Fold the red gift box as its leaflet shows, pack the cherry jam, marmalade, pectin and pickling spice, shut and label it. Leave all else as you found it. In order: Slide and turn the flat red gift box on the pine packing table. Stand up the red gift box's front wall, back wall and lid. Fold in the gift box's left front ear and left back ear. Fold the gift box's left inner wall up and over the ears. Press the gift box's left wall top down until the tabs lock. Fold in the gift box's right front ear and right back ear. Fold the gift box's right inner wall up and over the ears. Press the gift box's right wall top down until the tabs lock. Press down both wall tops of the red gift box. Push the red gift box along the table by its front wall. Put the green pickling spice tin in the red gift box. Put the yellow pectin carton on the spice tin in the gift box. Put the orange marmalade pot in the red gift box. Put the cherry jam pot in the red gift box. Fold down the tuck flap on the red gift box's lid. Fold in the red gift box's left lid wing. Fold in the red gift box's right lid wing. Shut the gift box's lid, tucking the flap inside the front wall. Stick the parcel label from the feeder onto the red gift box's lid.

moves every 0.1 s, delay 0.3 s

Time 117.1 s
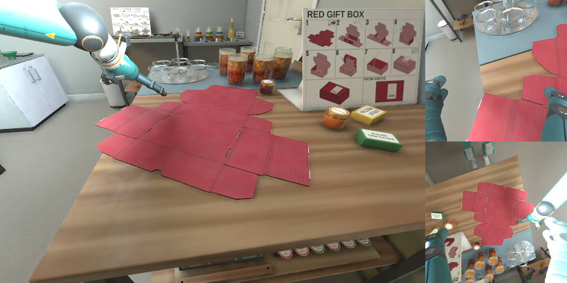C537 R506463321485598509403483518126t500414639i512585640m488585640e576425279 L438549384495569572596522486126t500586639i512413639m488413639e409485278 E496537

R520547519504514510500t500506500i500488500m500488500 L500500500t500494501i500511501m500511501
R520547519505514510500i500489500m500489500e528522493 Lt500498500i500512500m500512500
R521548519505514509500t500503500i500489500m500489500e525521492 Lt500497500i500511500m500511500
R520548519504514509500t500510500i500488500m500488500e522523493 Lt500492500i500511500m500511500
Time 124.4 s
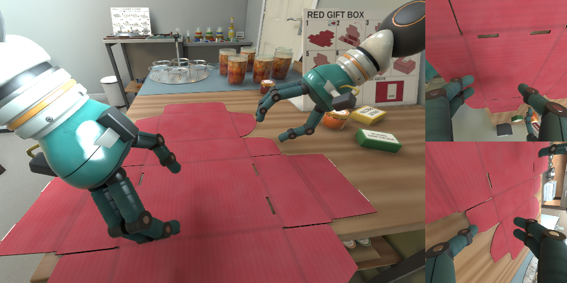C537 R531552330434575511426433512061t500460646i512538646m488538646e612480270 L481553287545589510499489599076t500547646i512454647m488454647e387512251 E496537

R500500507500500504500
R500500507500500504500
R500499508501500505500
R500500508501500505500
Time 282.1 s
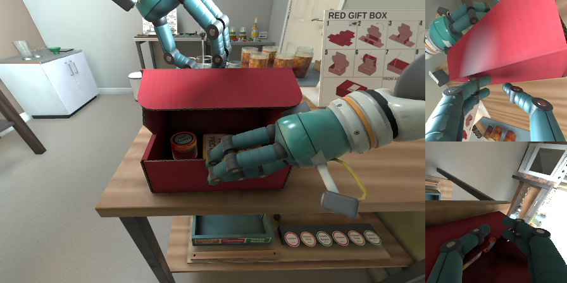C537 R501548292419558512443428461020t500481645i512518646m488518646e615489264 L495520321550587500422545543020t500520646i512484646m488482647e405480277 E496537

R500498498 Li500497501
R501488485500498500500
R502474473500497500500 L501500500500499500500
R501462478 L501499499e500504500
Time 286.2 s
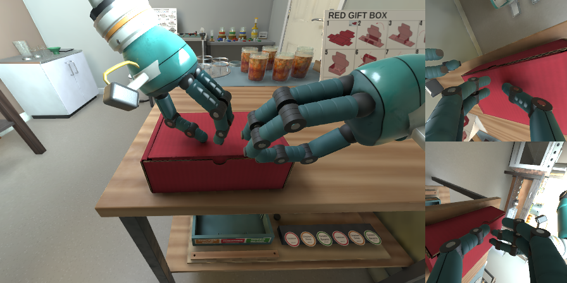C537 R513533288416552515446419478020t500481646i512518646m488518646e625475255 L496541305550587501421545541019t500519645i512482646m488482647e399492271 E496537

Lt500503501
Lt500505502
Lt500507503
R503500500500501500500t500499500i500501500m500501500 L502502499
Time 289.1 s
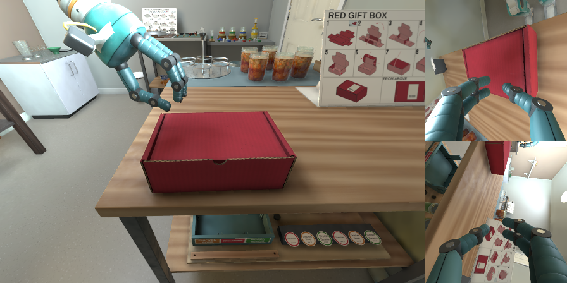C537 R615532283448522583473404509022t500480646i512519647m488519646e621506166 L479532322561579489423562515020t500519645i512482646m488482647e396490270 E496537

R551500498501513504500e495515509
R551500498502513504500e499509509
R552500498502514505500e503504510
R553501498502514505500e501508514
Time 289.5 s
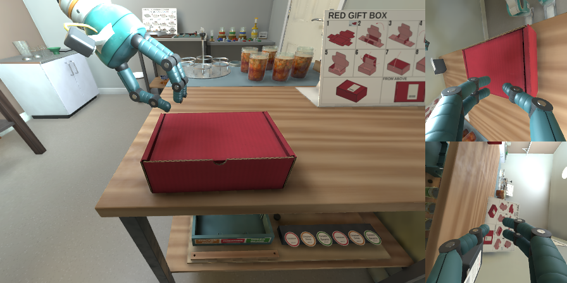C537 R635532282463517591481402511022t500480646i512519647m488519646e617512167 L479532322560579489423562515020t500519645i512482646m488482647e396490270 E496537

R551501499501514504500e501511517
R549503501501514504500e503509519
R546508504501513504500e506506522
R528513509501508503500e503508522
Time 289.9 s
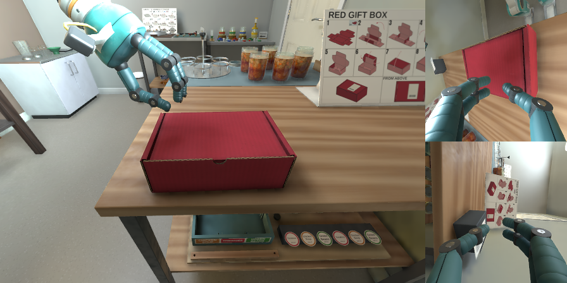C537 R657532281480513597489401511022t500480646i512519647m488519646e617515172 L479532322560579489423561515020t500519645i512482646m488482647e396490270 E496537

R510518512e501508519
R501512509e500505511
R499505503e500501502
R499501500
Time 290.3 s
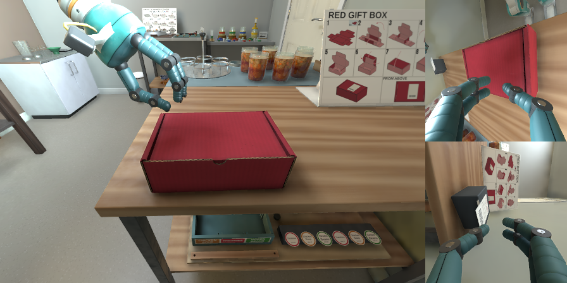C537 R676536283496510599497401510022t500480646i512519647m488519646e619519181 L479532322560579489423561515020t500519645i512482646m488482647e396490270 E496537

hold
hold
hold
R501507506
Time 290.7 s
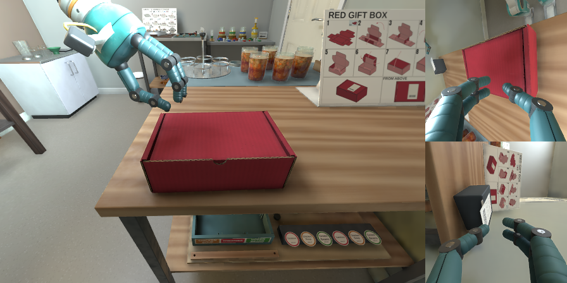C537 R676538285496510599497401510022t500480646i512519647m488519646e619520183 L479532322560579489423561515020t500519645i512482646m488482647e396490270 E496537

R502515512500501500500
R503518517
R502517518500501500500
R501511519
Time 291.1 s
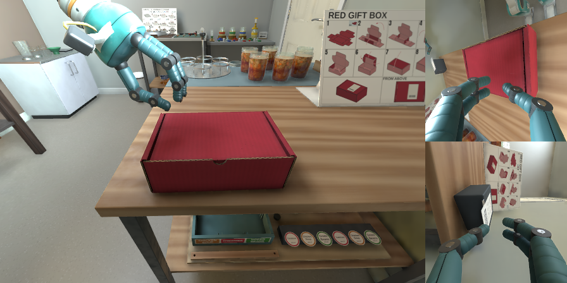C537 R676539286496510599497401510022t500480646i512519647m488519646e619521185 L479532322560579489423561515020t500519645i512482646m488482647e396490270 E496537

R500507520t500505500i500496500m500496500
R500503515t500506500i500495500m500495500
R500501508t500506500
R500500503t500506500i500495500m500495500
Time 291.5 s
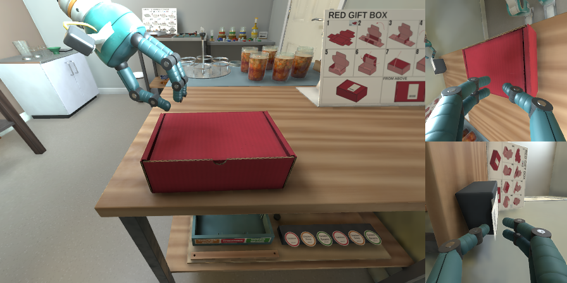C537 R677546294498510599497401510022t500480646i512519647m488518646e619524194 L479532322560579489423561515020t500519645i512482646m488482647e396490270 E496537

Rt500506500i500495500m500495500
Rt500506500i500495500m500495500
Rt500506500i500495500m500495500
Ri500495500m500495500
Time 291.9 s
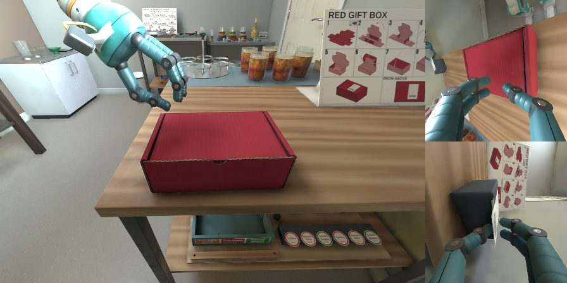C537 R677547298498510599497401510009t500487646i512513647m488513647e619524198 L479532322560579489423561515020t500519645i512482646m488482647e396490270 E496537

Ri500495500m500495500
Rt500503498i500498499m500498499
Rt500508496i500496497m500496497
Rt500512494i500493496m500493496
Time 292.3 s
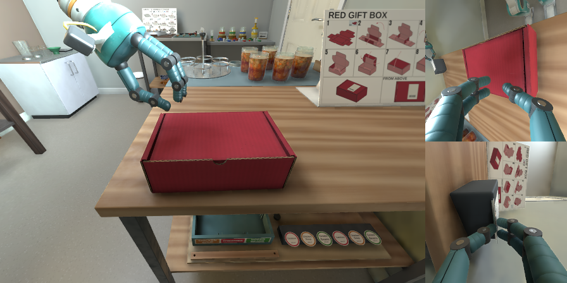C537 R677547298498510599497401510000t500493646i512508647m488509647e619524198 L479532322560579489423561515020t500519645i512482646m488482647e396490270 E496537

hold
Rm500492497
hold
R500492497
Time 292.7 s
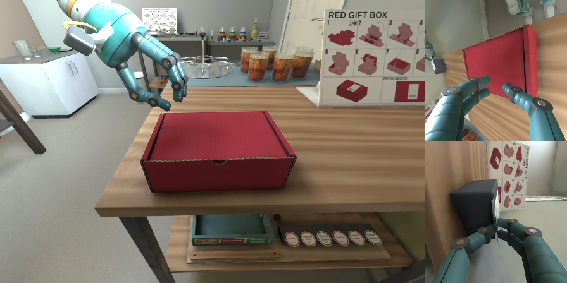C537 R677547298498510599497401510000t500494645i512508646m488508646e619524198 L479532322560579489423561515020t500519645i512482646m488482647e396490270 E496537

R500478494e505490482
R501467490i500493497
R500463490
R501463491
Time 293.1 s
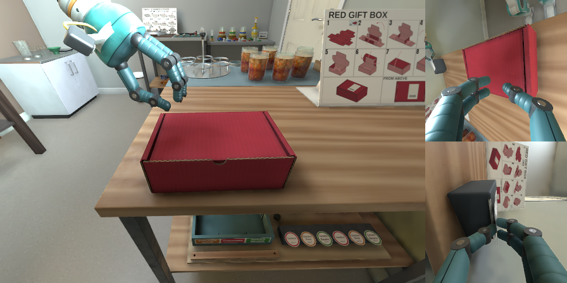C537 R677544297498510599497401510000t500494645i512507646m488508646e619524197 L479532322560579489423561515020t500519645i512482646m488482647e396490270 E496537

R501464491
R500472493
R500487496
hold
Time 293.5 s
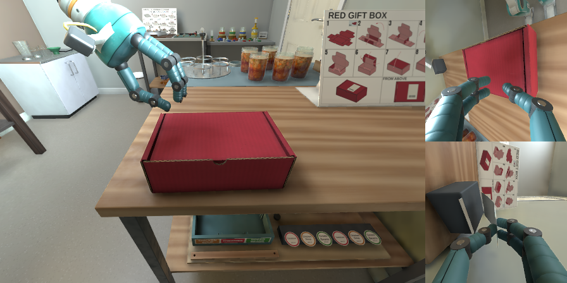C537 R677529293498510599497401510000t500494645i512507646m488508646e622518187 L479532322560579489423562515020t500519645i512482646m488482647e396490270 E496537

hold
R500500501
L500500500
R496500501
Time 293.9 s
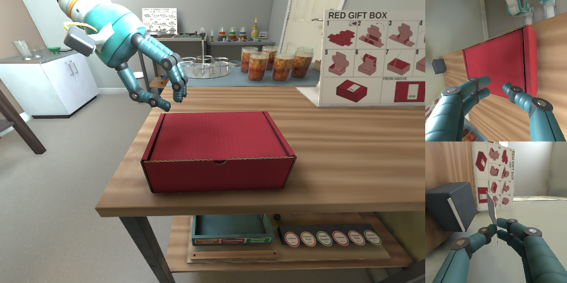C537 R677524292498510599497401510000t500494645i512507646m488508646e623514184 L479532322560579489423562515020t500519645i512482646m488482647e396490270 E496537

R477501505500502500500e494501484
R456501509500503500500e490501474
R445500511500503500500
R444498512501503499500
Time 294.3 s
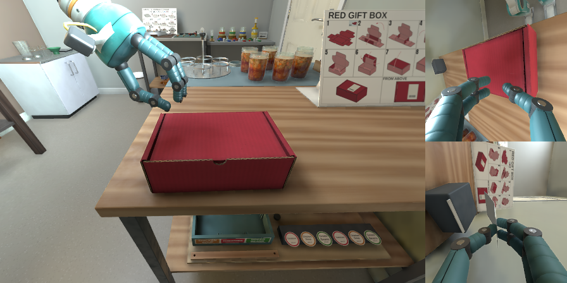C537 R676523292498510599497401510000t500494645i512507646m488508646e623515184 L479532322560579489423561515020t500519645i512482646m488482647e396490270 E496537

R444501511500503500500
R445499512500502500500
R444499512500502500500
R445500512500503500500e519471504
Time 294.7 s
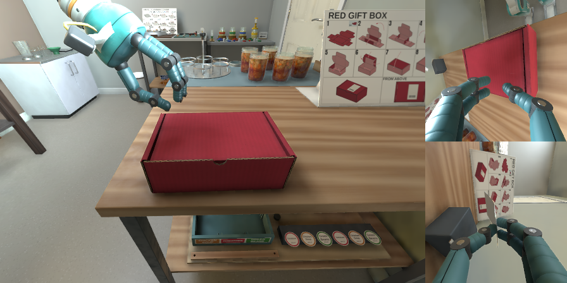C537 R653524298503510599497401510000t500494645i512507646m488508646e619515174 L479532322560579489423562515020t500519645i512482646m488482647e396490270 E496537

R445500512e521472514
R445500512500503500500e520479524
R445500512500503500500e516490531
R445499512500503500500e511504535
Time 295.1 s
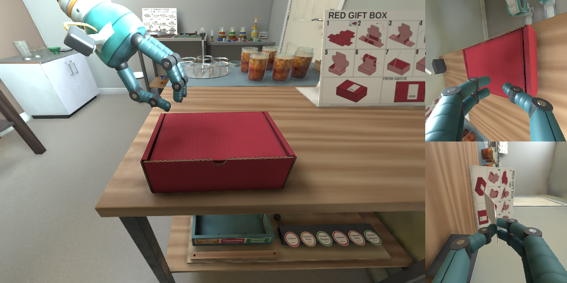C537 R629524303507510599498401510000t500494645i512507646m488508646e624505171 L479532322560579489423561515020t500519645i512482646m488482647e396490270 E496537

R446501512500503499500e503516538
R446500512500503499500e496526541
R444499513500503500500e488537541
R444501512499503500500e479544541
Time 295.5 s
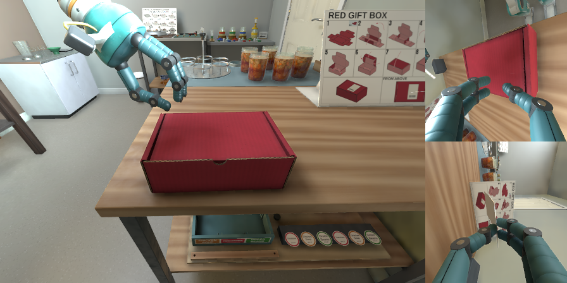C537 R605524308511510599498401510000t500494645i512507646m488508646e630501183 L479532322560579489423561515020t500519645i512482646m488482647e396490270 E496537

R444500511500502500500
R444500509500502500500
R443500506500502500500
R442500503500503500500
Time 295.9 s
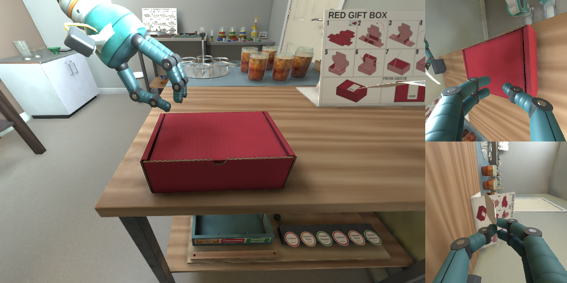C537 R582524313516510598498401510000t500494645i512507646m488508646e625516201 L479532322560579489422561515020t500519645i512482646m488482647e396490270 E496537

R442500501500503500500
R442500500500503500500
R443500500500502500500
R442500500500502500500
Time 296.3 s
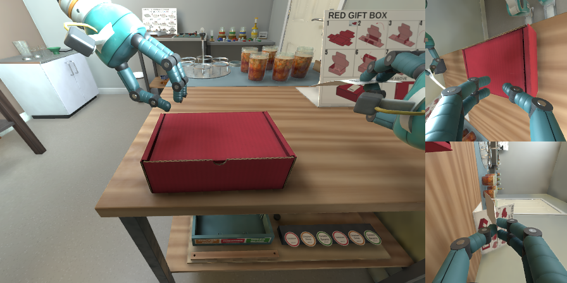C537 R557525316521510597499401510000t500494645i512507646m488508646e608535216 L479532322560579489422561515020t500519645i512482646m488482647e396490270 E496537

R443500500500503500500
R443500500500503500500
R444502497499503500500
R447504493498502500500
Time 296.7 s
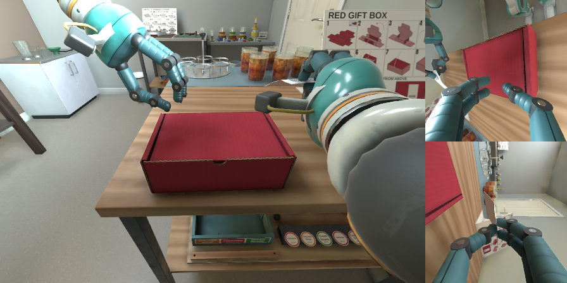C537 R533525316525510596499401510000t500494645i512507646m488508646e583546227 L479532322560579489422561515020t500519645i512482646m488482647e396490270 E496537

R458506490497501500500
R472508488495501500500
R486512486493501500500
R496515486491500500500 L503500500
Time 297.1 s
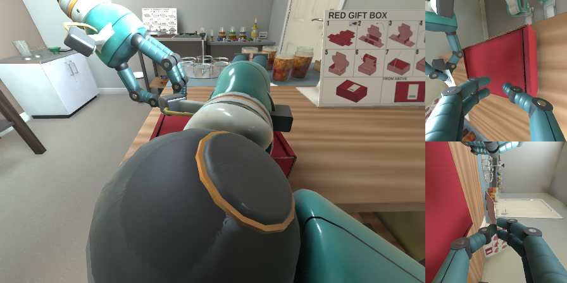C537 R510526315529511595499401512000t500494645i512507646m488508646e558548233 L479532322560579489423561515020t500519645i512482646m488482647e396490270 E496537

R501517487490500500500 L515501503
R501517489489500500500 L528501506
R501515492490500500500 L535501508
R500511495492500500500i500492497m500492497 L536501508
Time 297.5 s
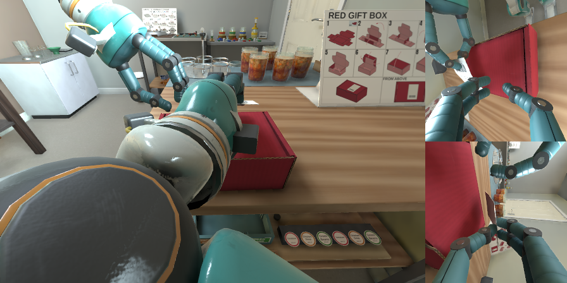C537 R504531310530520593499402521000t500494645i512507646m488508646e550549230 L479532322560579489423562515020t500519645i512482646m488482647e396490270 E496537

R500506497 L535502507
L534501506500500500500
L528500505
L520501504
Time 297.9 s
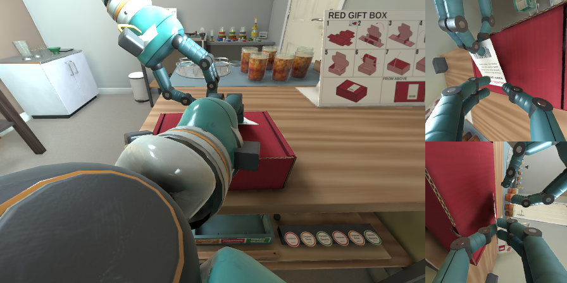C537 R504537306530534589499406535000t500494645i512507646m488507646e548550226 L494533325560579489422561515020t500519645i512482646m488482647e407490276 E496537

L510501503
hold
hold
hold
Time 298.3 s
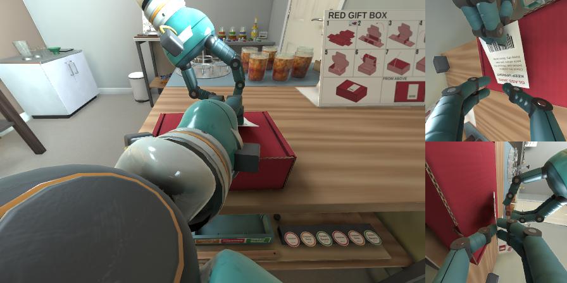C537 R505538305530534589499407535000t500494645i512507646m488507646e548550226 L505534327560579488422561515020t500519645i512482646m488482647e417490279 E496537

hold
R499501501500499500500 L501509500
R498502503500498500500 L501517500500501500500
R499502503 L501518500
R500501502 L501512501
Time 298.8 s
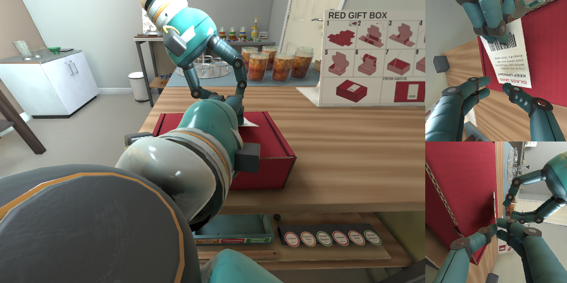C537 R505538305530534589499406535000t500494645i512507646m488507646e548550226 L505534327560579489422561515020t500519645i512482646m488482647e418490280 E496537

L500511500
L499511499
L499508499
Lt500504502
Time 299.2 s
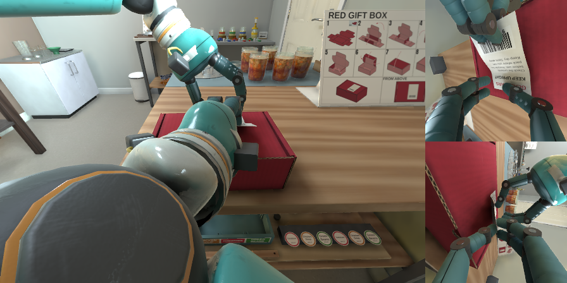C537 R504538306528534590499407535000t500494645i512507646m488507646e549550226 L506540327560579488423561516020t500519645i512482646m488482647e419493279 E496537

L501504499t500507503
Lt500508503
Lt500509503
Lt500511504
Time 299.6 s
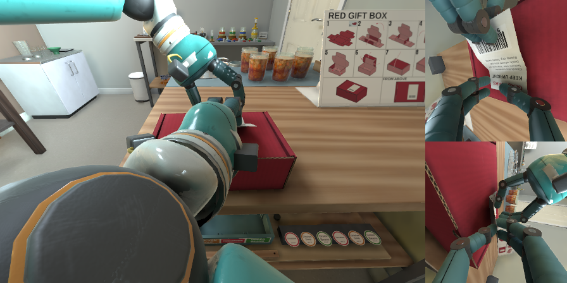C537 R504539306528534590499407535000t500494645i512507646m488507646e549550226 L505542327560579488423562516015t500514643i512482646m488482647e419494279 E496537

Lt500512504
R500499501 Lt500513504
Rt500509496m500491496 Lt500513504
R500499500 Lt500514504
Lt500515504
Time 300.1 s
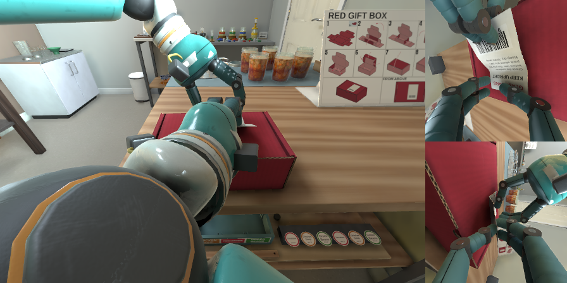C537 R504539306528534590499407536000t500494645i512507646m488507646e549550226 L506542327560579489423561516015t500514644i512482646m488482647e419494279 E496537

hold
Rt500505498i500496498m500496498 Lt500516505
Rt500501500i500501500m500500501 Lt500516505
Rt500498500i500502500m500502500 Lt500517505
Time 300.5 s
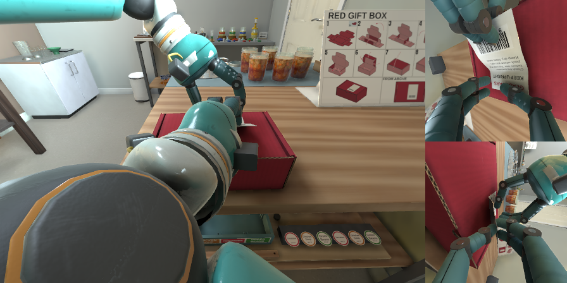C537 R504538306528534590499407536000t500494645i512507646m488507646e549550226 L506541327561579489423562516016t500515644i512482646m488482647e419494279 E496537

Rt500497500i500503500m500503500
Rt500496500i500504500m500504500 L499507500t500517504
Rt500492500i500506500m500506500 Lt500517504
Rt500491500m500504500 Lt500518504
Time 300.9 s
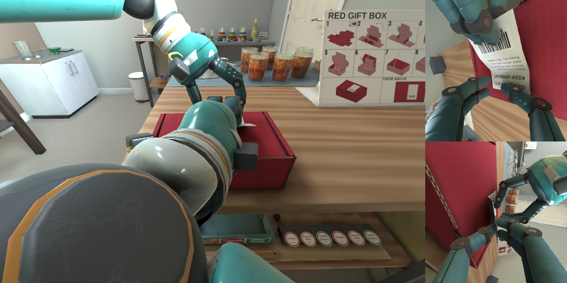C537 R504538306528534590499406535000t500493646i512508646m488508647e549550226 L506541327561579489423562516018t500517645i512482646m488482647e419494279 E496537

Rt500492499
Rt500495500 Lt500519504
Rt500497500
hold
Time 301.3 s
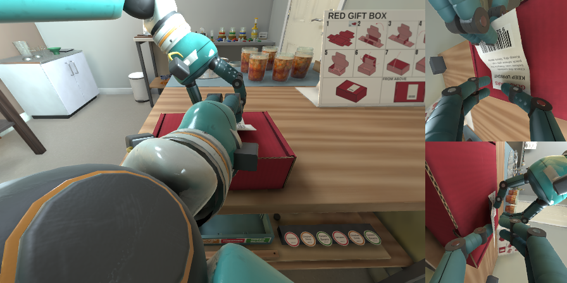C537 R504538306528534590499406535010t500486646i512513646m488513647e549550226 L506541327561579489423562516018t500517645i512482646m488482647e419494279 E496537

Rt500499500
Rt500501500e503499508
Rt500502500e507497516
Re509495520 Lt500518504
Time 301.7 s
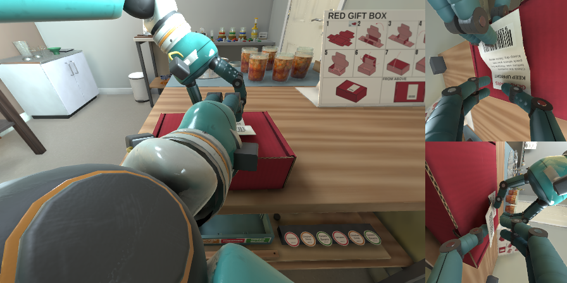C537 R504538306528534590499406535016t500481645i512514646m488514647e549550226 L506541327561579488423562516019t500518645i512482646m488482647e419494279 E496537

Rt500502500e508495518
R500500499t500502500
R500501498
R500500497 Lt500517504
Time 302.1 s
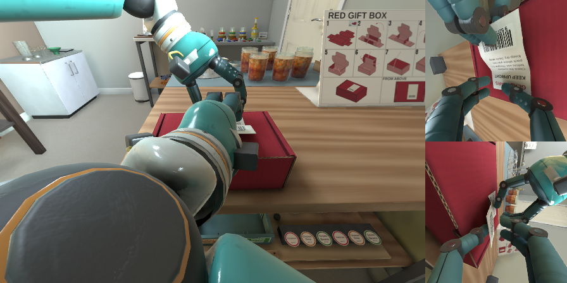C537 R504538306528534590499406535015t500482645i512514646m488514647e551549231 L506541327561579488423562516019t500518645i512482646m488482647e419493279 E496537

R500500497t500502500
R500500496
R500500495
R500499495t500504499
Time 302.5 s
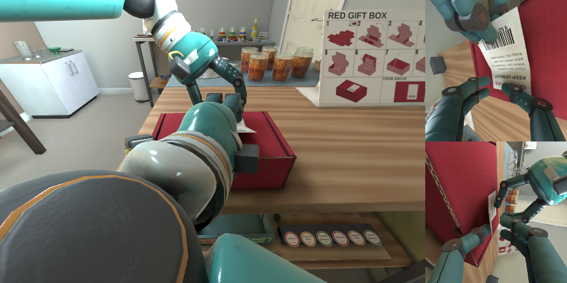C537 R504538306528534590499406535014t500483646i512514646m488514647e553548233 L506541327561579488423562516019t500518645i512482646m488482647e419494279 E496537

R500499493t500505498
R500499491
R500499490t500504498
R500499488t500504498
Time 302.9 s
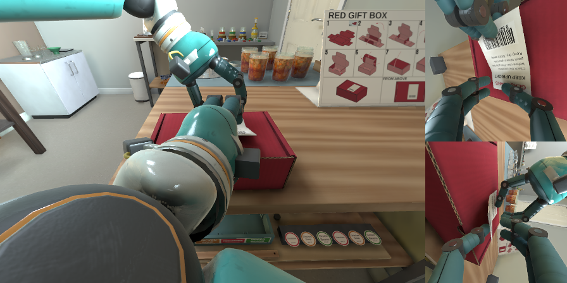C537 R504538304528534590499406535015t500482647i512514646m488514647e553548232 L506541327561579488423562516019t500518645i512482646m488482647e419493279 E496537

R500500488 Lt500516504
hold
hold
R500500501t500499500
